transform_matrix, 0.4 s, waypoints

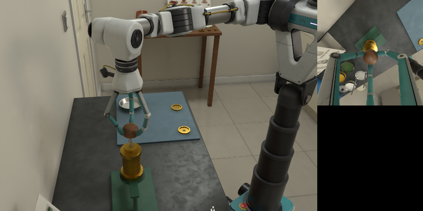R 715 -105 284, 0 0 -100, -99 13 0, 39, tips 0 -25 197, 23 14 198, -22 14 199. Base. Camera 1084 532 831, -51 -68 -53, -80 60 0
matrix: -0.132 -0.991 0.003 0.715 -0.991 0.132 0.003 -0.105 -0.003 -0.003 -1.000 0.284; gripper: 0.039; thumb: 0.000 -0.025 0.197; index: 0.023 0.014 0.198; middle: -0.022 0.014 0.199
base: 0.000 0.000 0.000

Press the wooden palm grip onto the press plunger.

matrix: -0.132 -0.991 0.003 0.716 -0.991 0.132 0.002 -0.106 -0.002 -0.003 -1.000 0.272; gripper: 0.045; thumb: 0.000 0.014 0.182; index: -0.030 -0.017 0.168; middle: 0.031 -0.019 0.167
